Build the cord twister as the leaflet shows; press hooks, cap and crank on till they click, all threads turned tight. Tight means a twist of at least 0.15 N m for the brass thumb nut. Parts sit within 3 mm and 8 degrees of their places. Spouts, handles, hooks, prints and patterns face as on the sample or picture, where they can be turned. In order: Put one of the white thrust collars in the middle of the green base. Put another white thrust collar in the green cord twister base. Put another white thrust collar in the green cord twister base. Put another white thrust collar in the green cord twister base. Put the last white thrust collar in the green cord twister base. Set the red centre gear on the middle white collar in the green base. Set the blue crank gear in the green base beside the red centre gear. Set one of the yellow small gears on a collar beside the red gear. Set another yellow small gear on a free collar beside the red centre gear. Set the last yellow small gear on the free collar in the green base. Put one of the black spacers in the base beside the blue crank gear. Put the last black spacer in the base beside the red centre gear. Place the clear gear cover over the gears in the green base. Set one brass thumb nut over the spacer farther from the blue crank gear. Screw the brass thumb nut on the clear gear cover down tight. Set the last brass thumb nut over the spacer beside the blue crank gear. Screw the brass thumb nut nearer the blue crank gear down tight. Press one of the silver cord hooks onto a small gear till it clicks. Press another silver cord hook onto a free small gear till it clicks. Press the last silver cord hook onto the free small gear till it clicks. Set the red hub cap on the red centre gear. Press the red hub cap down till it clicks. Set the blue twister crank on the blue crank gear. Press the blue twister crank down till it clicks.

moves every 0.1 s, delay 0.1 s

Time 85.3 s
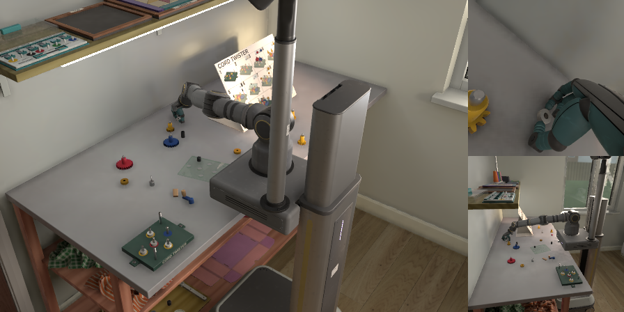C535 R439781716500600500445500583012t514522591i515556591m505536563e484712626

Rt500502500i500495500
Rt501503500i501494500
Rt500500499i500498499m500500499
Rm500500498
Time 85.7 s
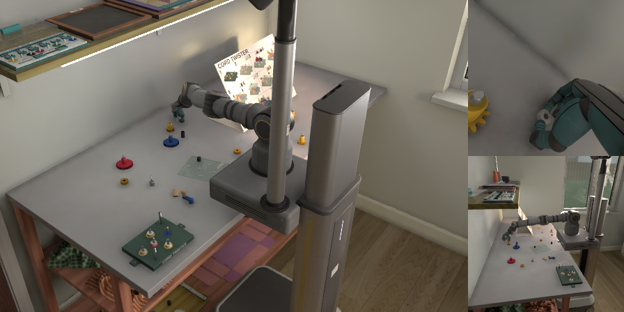C535 R439781716500600500445500583008t515523591i515552592m505536563e484712626

hold
R500496499500499500500t500502499i500498499m500500498
R501488497499498500500
R501479490498495500500
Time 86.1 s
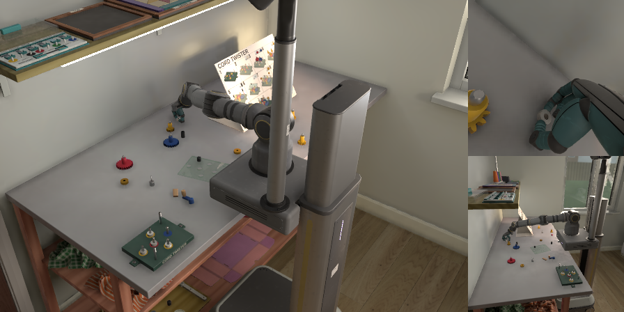C535 R439781716500600500444500583008t514523590i515552592m505536560e483711626

R502471477496489500500e480471481
R501469464495484501500
R501473454493480501500
R501479449493478502500
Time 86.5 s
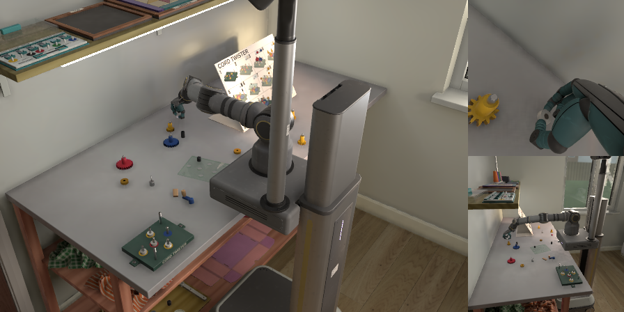C535 R439772708500600496434502575008t514524590i515552592m505536560e476700618

R502485446493477502500
R501488443494476503500
R501490441494476504500e492473475
R500493438495476505500e493475474
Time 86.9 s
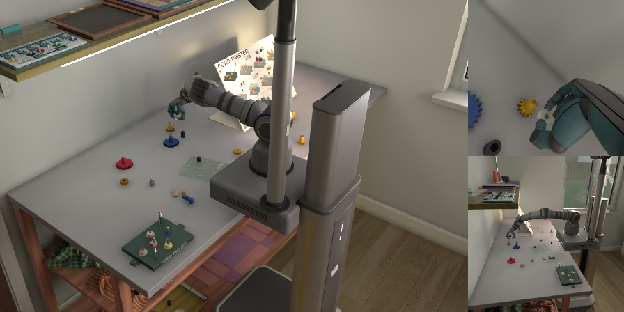C535 R440767690499599489417505555008t514524590i515552592m505536560e473689610

R500495436495477506500e494477473
R499497433496477506500e495478471
R499499431497478506500e496479470
R498501431498479506500e497481469
